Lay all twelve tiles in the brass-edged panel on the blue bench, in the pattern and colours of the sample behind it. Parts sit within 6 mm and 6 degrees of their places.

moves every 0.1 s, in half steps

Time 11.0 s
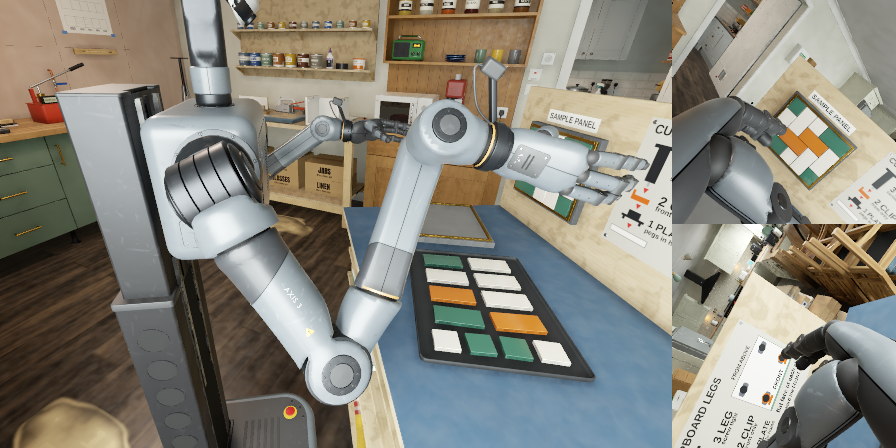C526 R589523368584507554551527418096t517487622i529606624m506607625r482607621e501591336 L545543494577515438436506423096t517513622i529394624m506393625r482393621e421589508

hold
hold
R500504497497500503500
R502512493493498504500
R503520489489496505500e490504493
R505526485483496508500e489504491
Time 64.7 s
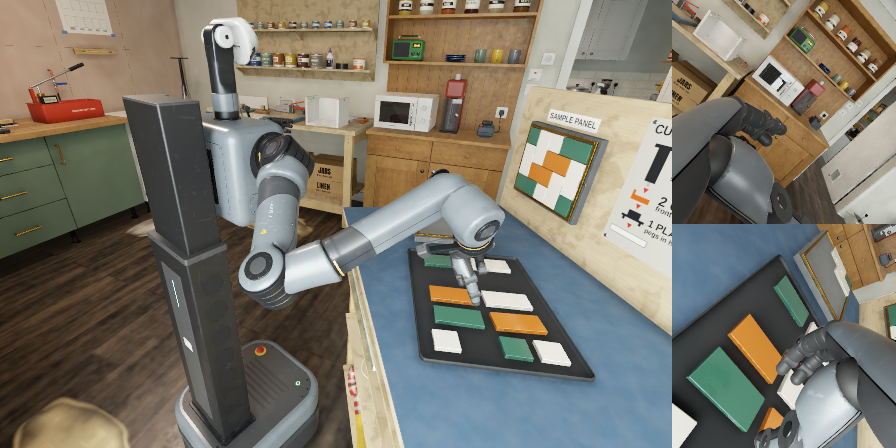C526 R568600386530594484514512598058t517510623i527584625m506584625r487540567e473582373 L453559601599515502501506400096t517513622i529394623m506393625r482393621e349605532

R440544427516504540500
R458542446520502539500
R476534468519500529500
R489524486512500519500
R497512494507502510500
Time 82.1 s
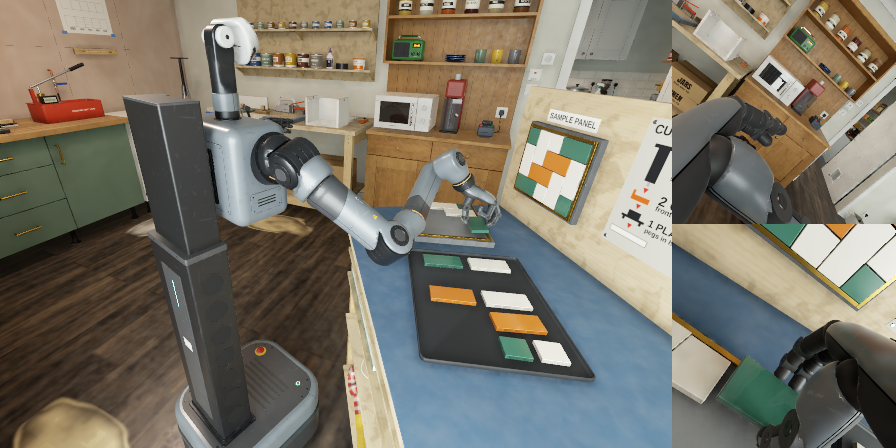C526 R615609487507600497599492485046t517513624i526575624m506575624r486543556e534594426 L453559601599515502501506400096t517513622i529394623m506393625r482393621e349605532

R500500503500498500500
R500502503
R500508503
R499512501
R500514500
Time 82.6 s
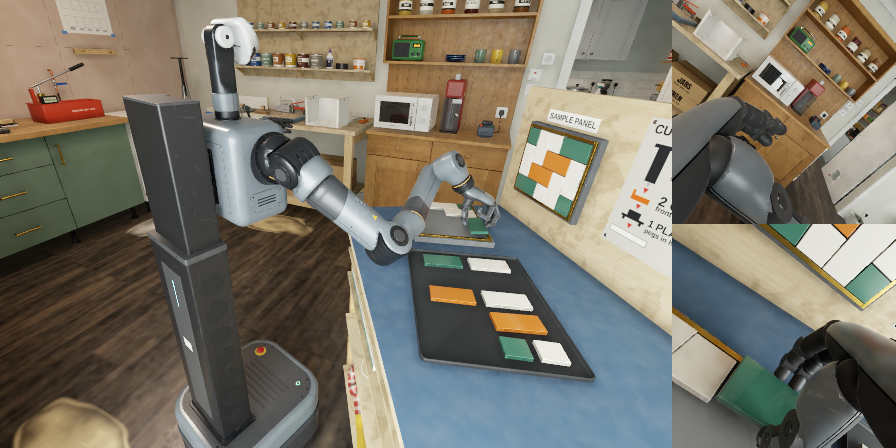C526 R615611488507600497599492486046t517513624i526575624m506575624r486543556e534594426 L453559601599515502501506400096t517513622i529394623m506393625r482393621e349605532

R500512500
R500508500
R500506500t500510499i500495500m500495499
Rt500503500i500498500m500498500
Rt500499500i500501500m500501500
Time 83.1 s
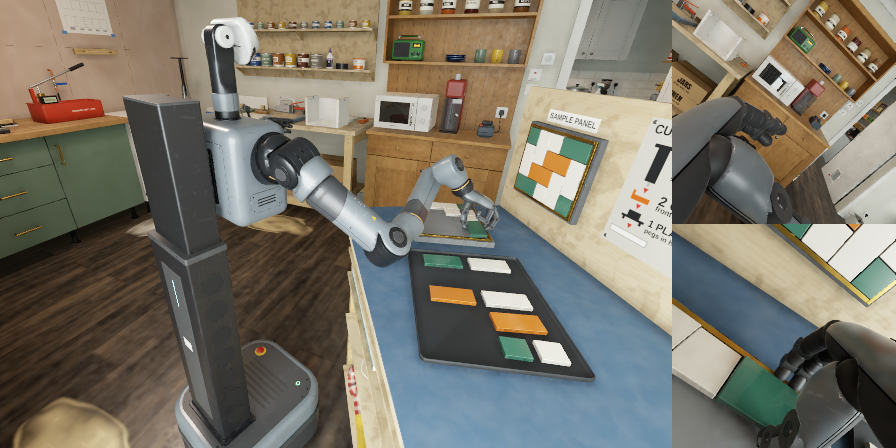C526 R615614488507600497599493486047t516512624i526576625m506576625r486543556e533595426 L453559601599515502501506400096t517513622i529394623m506393625r482393621e349605532

Rt500499500m500501500
Rt500499500i500502500m500502500
Rt500497500i500505500m500505500r500499502
Ri501507500m500507500r500499505
Rt500499500r500497506
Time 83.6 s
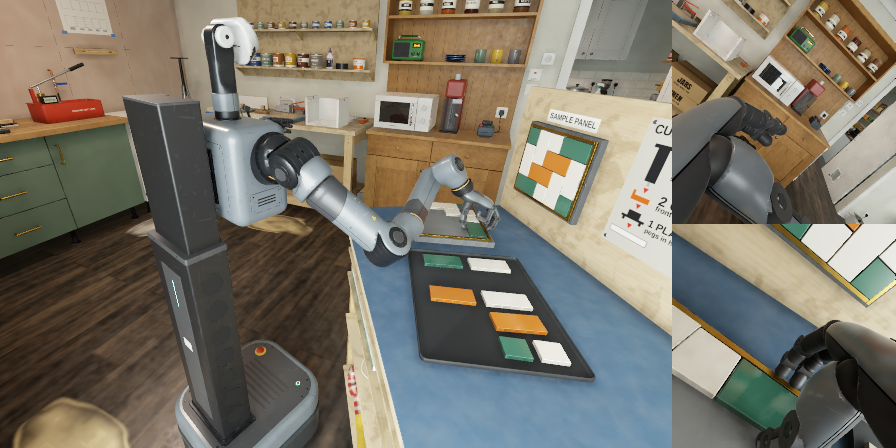C526 R615613488507600497599492486055t516509624i527581625m506581625r487542558e533595426 L453559601599515502501506400096t517513622i529394623m506393625r482393621e349605532

Rr500498506
Rr500499505
Rr500500504
R503500500
R506500497
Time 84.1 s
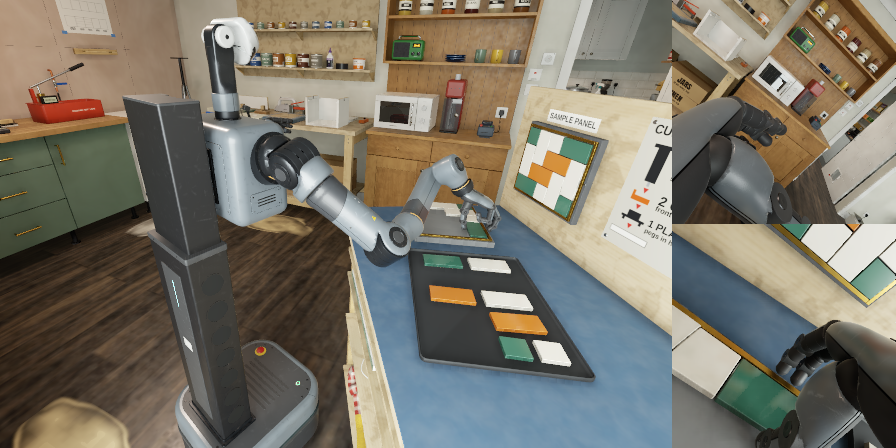C526 R616613488507600497599492486057t516509624i527583625m506583625r487540566e533595426 L453559601599515502501506400096t517513622i529394623m506393625r482393621e349605532

R509500497
R511500498
R510500499t501501500
hold
hold
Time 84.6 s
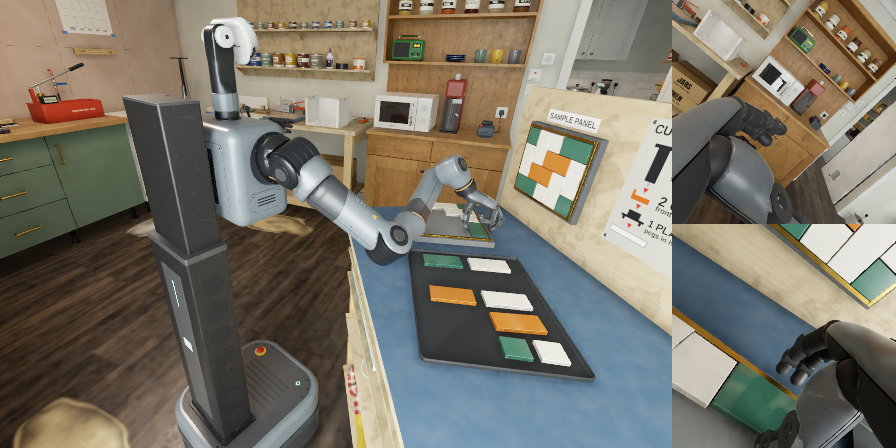C526 R618613488507600497599492486059t517508624i527583625m506583625r487540566e534594426 L453559601599515502501506400096t517513622i529394623m506393625r482393621e349605532

Rt501503500
hold
Rt501504500
hold
R499496501t501504500
R496486498500498497500t501505500
R490462490499490493500
R481442477498480489500t499500500
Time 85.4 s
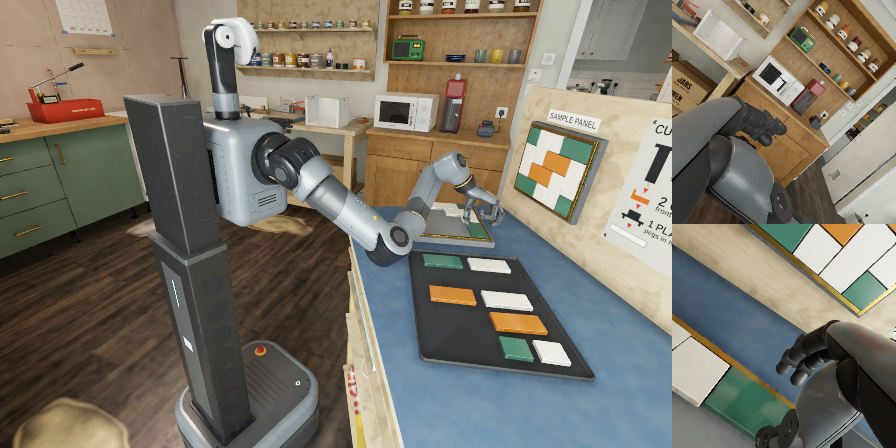C526 R616608487511599497599489492055t517512624i527583625m506583625r487540566e534594424 L453559602599515502501506400096t517513622i529394623m506393625r482393621e349605532

R469442455494464481500t499498500e476486413
R457450434489446477500e453484380
R447466418484436480500
R442480409479434484500t500499500
R444490405476436492500
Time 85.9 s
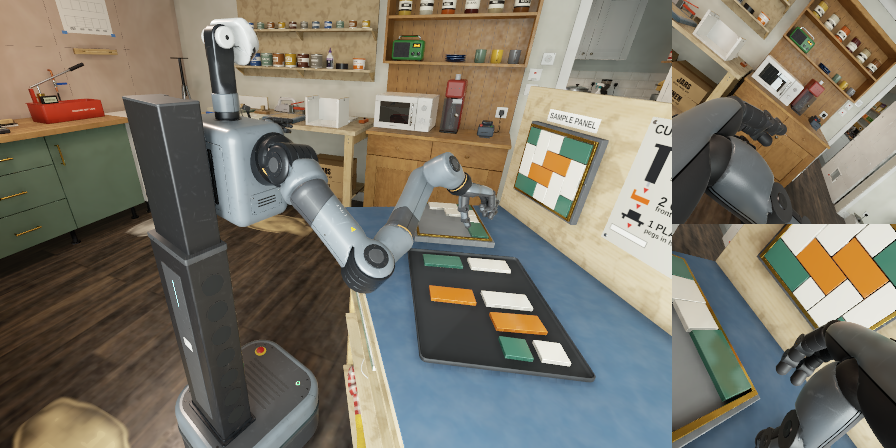C526 R605598469529596496589475539057t517510624i527584625m506583625r487540566e518590395 L453559601599515502501506400096t517513622i529394623m506393625r482393621e349605532

R446498405476438501500
R446502405477442508500
R448502404478446512500
R449502405480448514500
R449504405483452514500
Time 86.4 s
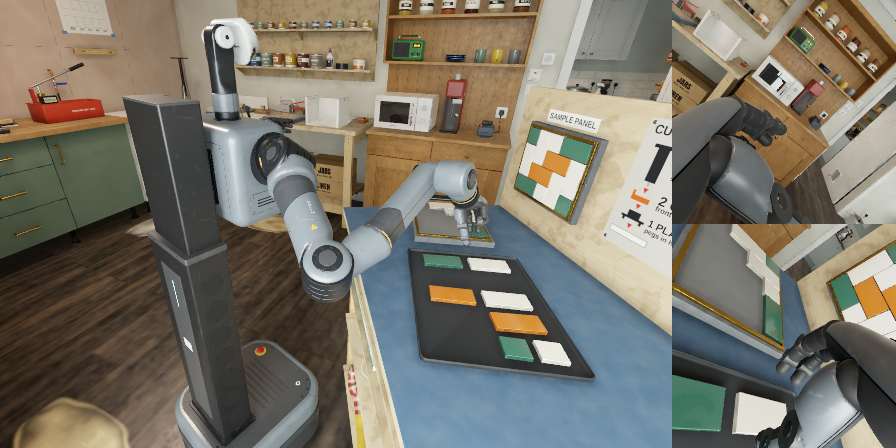C526 R589597440526596491551494586057t517510624i527584625m506583625r487540566e498581376 L453559601599515502501506400096t517513622i529394623m506393625r482393621e349605532

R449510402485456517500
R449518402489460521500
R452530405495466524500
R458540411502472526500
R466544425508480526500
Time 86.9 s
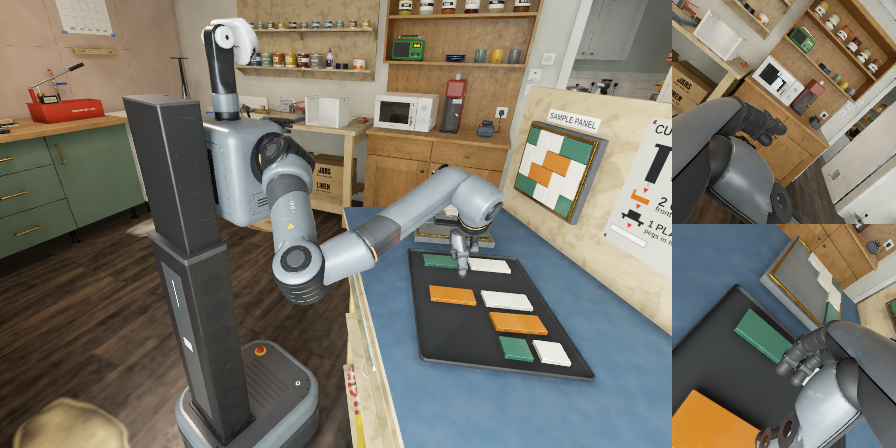C526 R575604416511599493520504598057t517510624i527584625m506583625r487540566e487579372 L453559601599515502501506400096t517513622i529394623m506393625r482393621e349605532

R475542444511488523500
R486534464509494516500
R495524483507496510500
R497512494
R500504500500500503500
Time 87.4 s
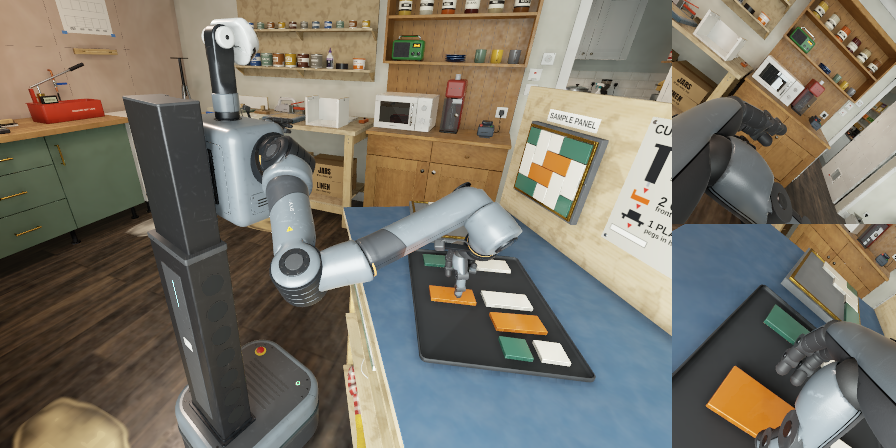C526 R572611409501600500515500599057t517510624i527584625m506583625r487540566e486580373 L453559601599515502501506400096t517513622i529394623m506393625r482393621e349605532

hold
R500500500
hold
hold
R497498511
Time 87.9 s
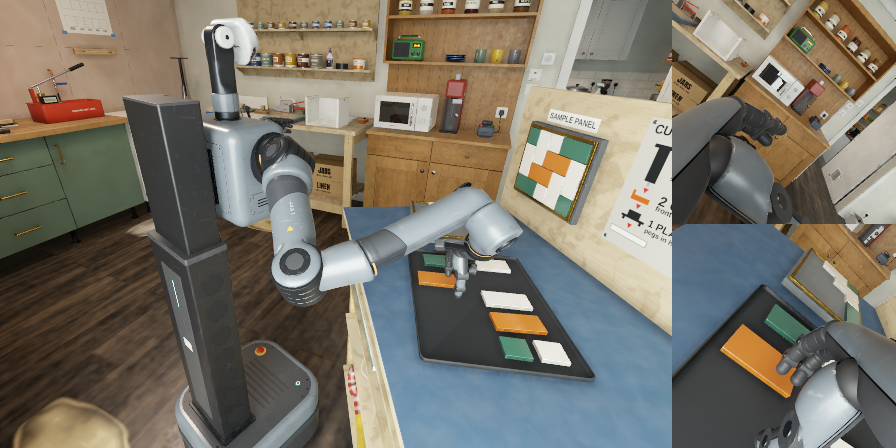C526 R572611410500600500515500599057t517510624i527584625m506583625r487540566e487580373 L453559601599515502501506400096t517513622i529394623m506393625r482393621e349605532

R492496527
R489496544500502500500e496498498
R486498552e496498498
R489502544
R492504532
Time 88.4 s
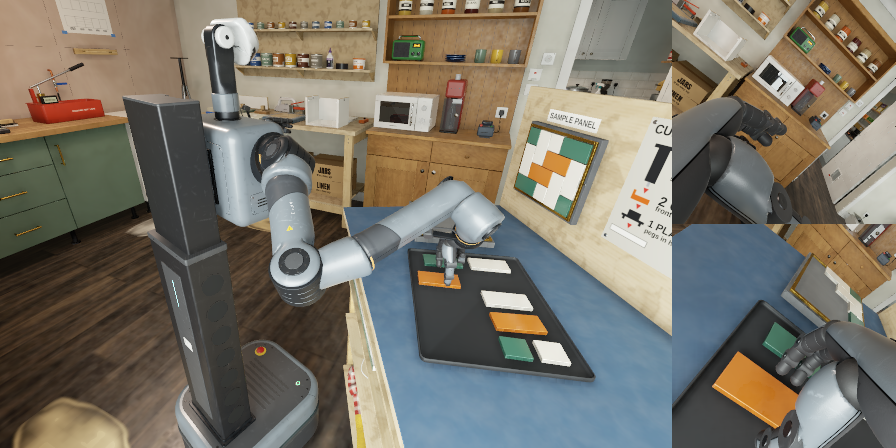C526 R569610421500600500516500599057t517510624i527584625m506583625r487540566e486580373 L453559601599515502501506400096t517513622i529394623m506393625r482393621e349605532

R495502518
hold
R500500500
hold
R501502501
R500506506
R497510511501500501500
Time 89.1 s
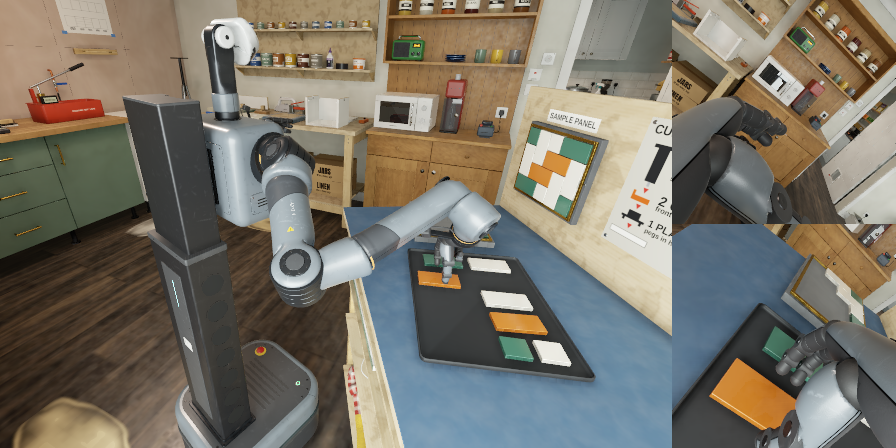C526 R569611423500600500516500599057t517510624i527584625m506583625r487540566e486581373 L453559601599515502501506400096t517513622i529394623m506393625r482393621e349605532

R497510511
R498510510
R498516507
R500522503
R500522500
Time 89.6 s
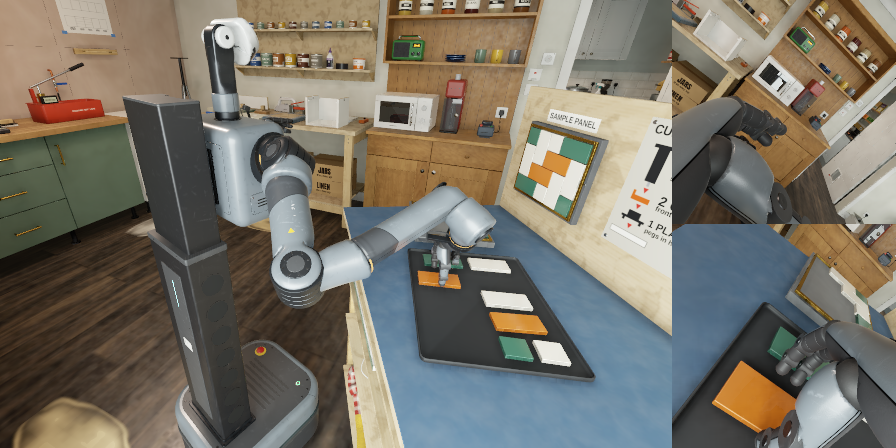C526 R568615425500600501516499599057t517510624i527584625m506583625r487540566e486582374 L453559601599515502501506400096t517513622i529394623m506393625r482393621e349605532

R500520500t500503500i500497500m500497500
R500516500t500505500i500495500m500495500
R500510500t500505500m500495500
Rt500505500i500495500m500495500
Ri500495500m500495500
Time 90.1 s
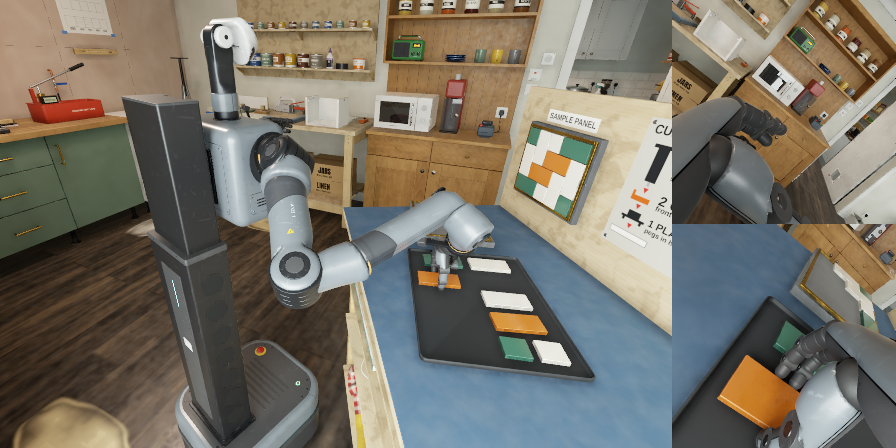C526 R568618425500600500516500599051t516511623i526578625m506578625r487540566e485583374 L452559601599515502501506400096t517513622i529394623m506393625r482393621e349605532

Rt501505500i500495500m500495500
Rt501501500i500495500m500499500
Rt501505500i500499500m500499499
Rt501510500i500498500m500497499r500500498
Rt501515499i500496499m500495499r500500497
Rt501514499
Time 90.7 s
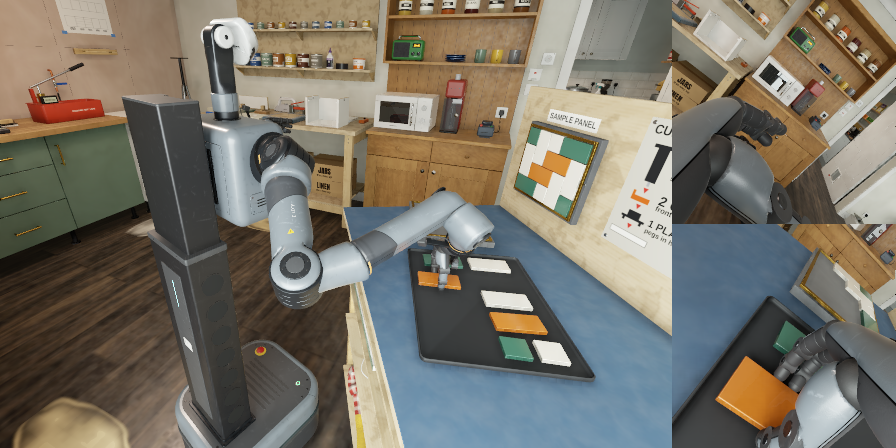C526 R568618425500600500516500599047t516511624i526575625m506575624r487540564e485583374 L452559601599515502501506400096t517513622i529394623m506393625r482393621e349605532

R500506500t501515499i500494499m500494499r500500497
R500494500r500500497
R501476501r500500497
R507450510499506496500r500500497
R513432523496512490500
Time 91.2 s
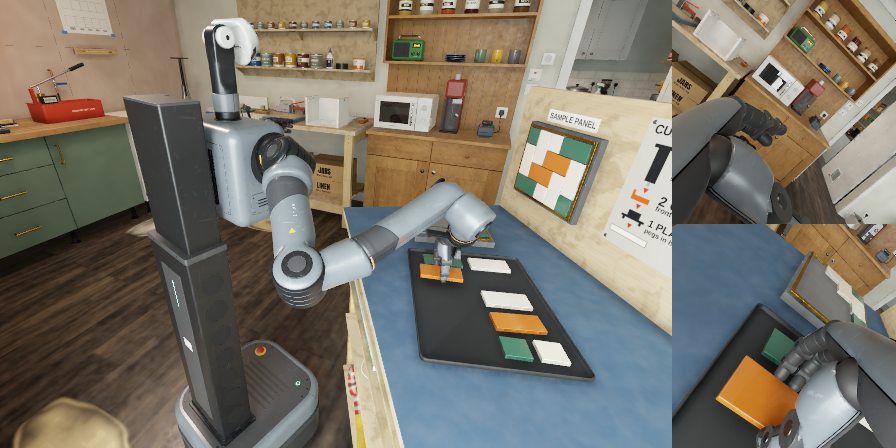C526 R570611426502600499519501598046t516513624i526575625m506575625r487540560e486582374 L453559601599515502501506400096t517513622i529394623m506393625r482393621e349605532

R528426545495526483500r500501497
R543434566497538476500
R554454584501548475500
R559472595508552473500r500501499
R556484601513554476500
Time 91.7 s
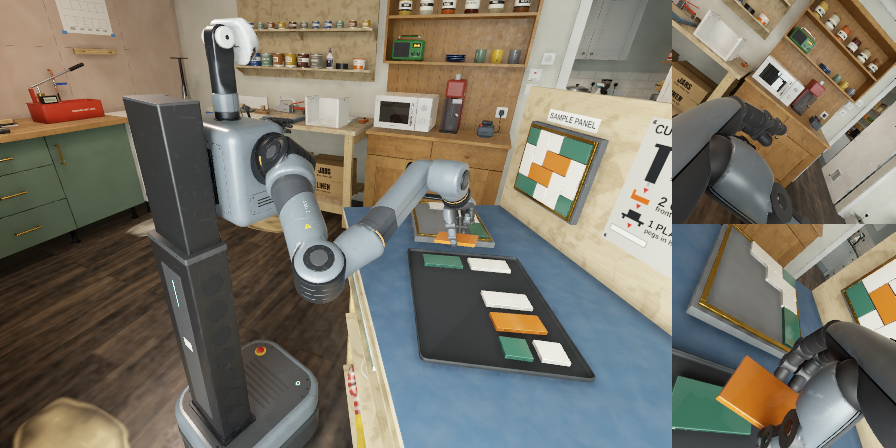C526 R584598447521597494556493583046t516513624i526575625m506575625r487542557e495580375 L453559601599515502501506400096t517513622i529394623m506393625r482393621e349605532

R552494602518554481500
R549498602520554484500
R543500602522554485500
R538500599522552488500
R534500597522550491500
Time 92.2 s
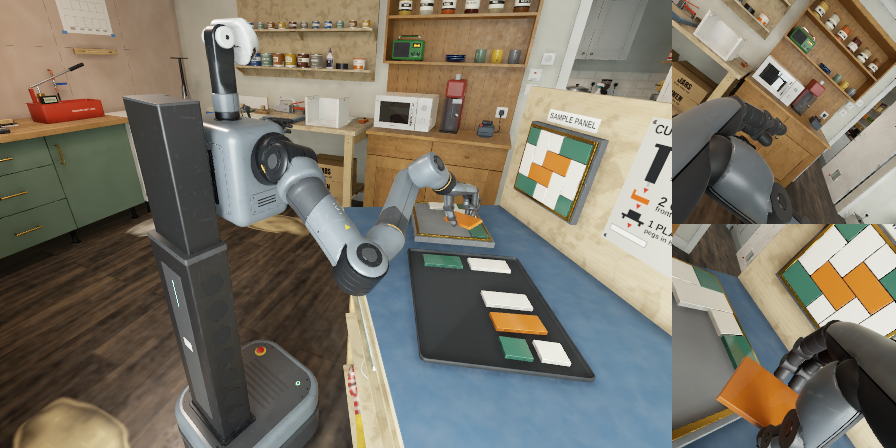C526 R596597474532595498586472542046t516513624i526575625m506575625r487542557e514586388 L453559601599515502501506400096t517513622i529394623m506393625r482393621e349605532

R530506596520550495500
R525512591518548502500
R524522584517546509500
R520530577512544516500
R515532563508536520500
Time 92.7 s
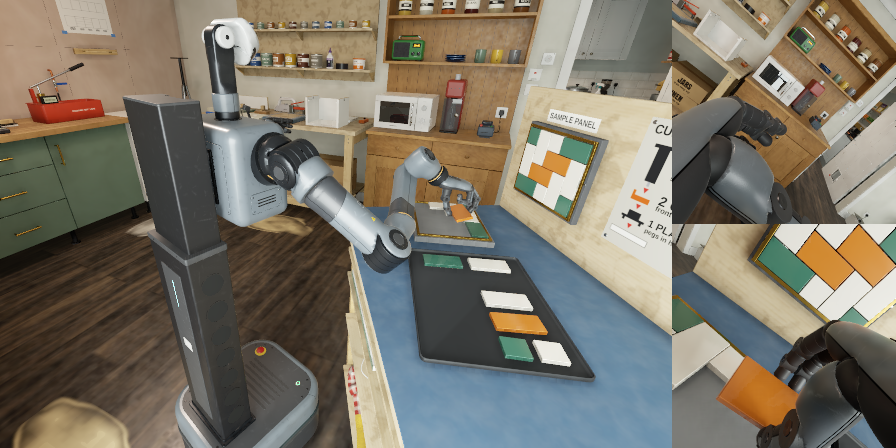C526 R603603497524597498597476497046t516513624i526575625m506575625r487542557e532593418 L453559601599515502501506400096t517513622i529394623m506393625r482393621e349605532

R513530546505526523500
R508524526504516519500
R502514511501508513500
R500508503
hold
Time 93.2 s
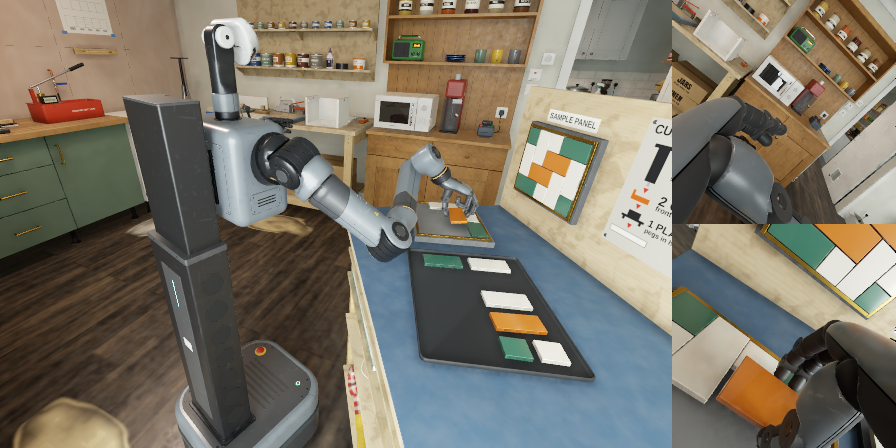C526 R604608502512599497598488486046t516513624i526575625m506575625r487542557e535594431 L453559601599515502501506400096t517513622i529394623m506393625r482393621e349605532

hold
R500498500
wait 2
R503502500
R503504500499500501500
R503510500
R501514501
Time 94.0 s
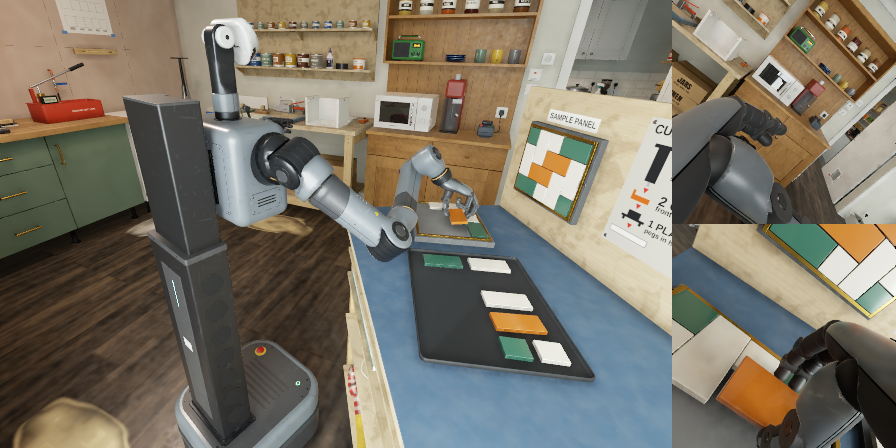C526 R604610502511599497598488487046t516513624i526575625m506575625r487542557e535595432 L453559601599515502501506400096t517513622i529394623m506393625r482393621e349605532

R500514500
R500510500
R500508503
R501506507
hold
